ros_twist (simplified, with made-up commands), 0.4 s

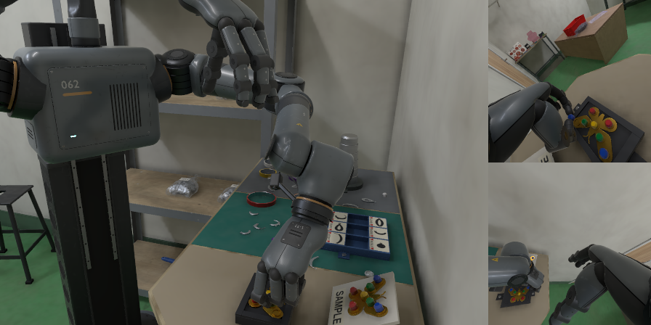R 585 16 371, 0 0 -100, 100 0 0, 96, tips 17 -13 122, 29 106 123, 6 107 125, -18 107 121. L 643 58 45, -1 1 -100, -27 96 1, 0, tips 17 -34 107, 25 -56 109, 6 -45 64, -14 -43 57. Base. Camera 972 -285 440, -73 60 -33, 63 77 1

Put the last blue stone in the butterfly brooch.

right_twist: {linear: {x: 0.000, y: 0.000, z: 0.000}, angular: {x: 0.00, y: 0.00, z: 0.00}}
right_gripper: {position: 0.096}
right_thumb: {thumb_x: 0.000, thumb_y: 0.000, thumb_z: 0.000}
right_index: {index_x: 0.000, index_y: 0.000, index_z: 0.000}
right_middle: {middle_x: 0.000, middle_y: 0.000, middle_z: 0.000}
right_ring: {ring_x: 0.000, ring_y: 0.000, ring_z: 0.000}
left_twist: {linear: {x: 0.002, y: -0.008, z: -0.023}, angular: {x: -0.01, y: -0.01, z: -0.02}}
left_gripper: {position: 0.001}
left_thumb: {thumb_x: 0.000, thumb_y: 0.008, thumb_z: 0.003}
left_index: {index_x: 0.000, index_y: -0.008, index_z: 0.003}
left_middle: {middle_x: 0.000, middle_y: 0.003, middle_z: 0.005}
left_ring: {ring_x: 0.000, ring_y: 0.003, ring_z: 0.003}
cmd_vel: {linear: {x: 0.000, y: 0.000}, angular: {z: 0.000}}
